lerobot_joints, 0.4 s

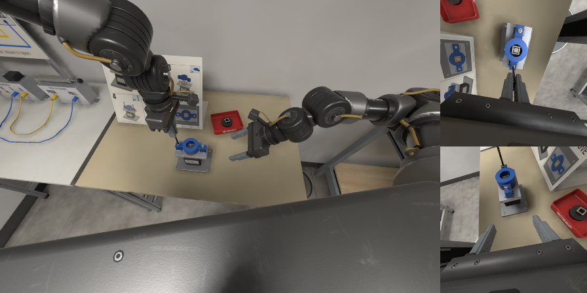R joints 68 51 -82 138 -45 -19 -95, 390 -99 992, 18 71 -68, 97 -25 0, 78. L joints 123 10 -123 119 -52 18 -93, 439 97 1053, -1 0 -100, -95 31 1, 5. Torso joints 786. Base. Head -8 59. Camera 119 -9 1465, 51 -8 -86, -15 -99 0
{"right_j1.pos": 67.9, "right_j2.pos": 51.1, "right_j3.pos": -82.2, "right_j4.pos": 138.3, "right_j5.pos": -44.6, "right_j6.pos": -19.3, "right_j7.pos": -94.6, "right_grip.pos": 71, "left_j1.pos": 123.1, "left_j2.pos": 9.9, "left_j3.pos": -122.6, "left_j4.pos": 118.6, "left_j5.pos": -52.0, "left_j6.pos": 17.5, "left_j7.pos": -93.0, "left_grip.pos": 5, "t1.pos": 785.5, "forward.pos": 0.0, "left.pos": 0.0, "turn_left.pos": 0.0, "pan.pos": -8.4, "tilt.pos": 59.0}

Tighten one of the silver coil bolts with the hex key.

{"right_j1.pos": 67.7, "right_j2.pos": 51.2, "right_j3.pos": -82.2, "right_j4.pos": 138.4, "right_j5.pos": -44.4, "right_j6.pos": -19.4, "right_j7.pos": -94.8, "right_grip.pos": 71, "left_j1.pos": 123.4, "left_j2.pos": 10.3, "left_j3.pos": -118.7, "left_j4.pos": 118.4, "left_j5.pos": -55.5, "left_j6.pos": 18.9, "left_j7.pos": -44.1, "left_grip.pos": 0, "t1.pos": 786.5, "forward.pos": 0.0, "left.pos": 0.0, "turn_left.pos": 0.0, "pan.pos": -8.4, "tilt.pos": 59.0}
